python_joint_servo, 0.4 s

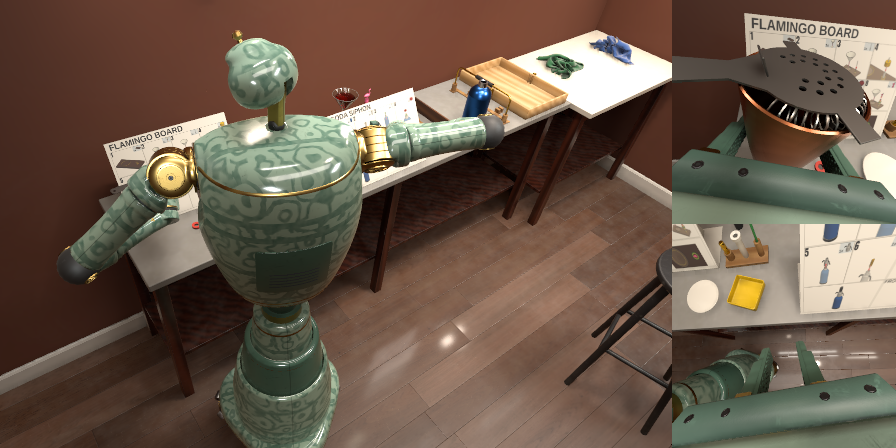R joints 40 97 -69 133 73 -41 -151, 334 -354 234, 43 25 -87, 50 -87 -1, 34. L joints -23 52 -22 132 -14 -66 -88, 368 329 189, 88 17 -45, 14 -98 -11, 85. Torso joints 474. Base. Camera -942 174 1289, 68 -23 -69, -27 -96 6
right.servo_j([0.694, 1.691, -1.200, 2.322, 1.272, -0.710, -2.641])
right.gripper.move(0.034)
left.servo_j([-0.400, 0.915, -0.386, 2.303, -0.247, -1.154, -1.542])
left.gripper.move(0.085)
torso.move(0.474)
base.move(0.000, 0.000, 0.000)

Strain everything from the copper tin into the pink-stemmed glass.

right.servo_j([0.694, 1.689, -1.199, 2.321, 1.272, -0.712, -2.640])
left.servo_j([-0.555, 0.766, -0.408, 2.111, -0.726, -0.981, -1.221])
left.gripper.move(0.075)
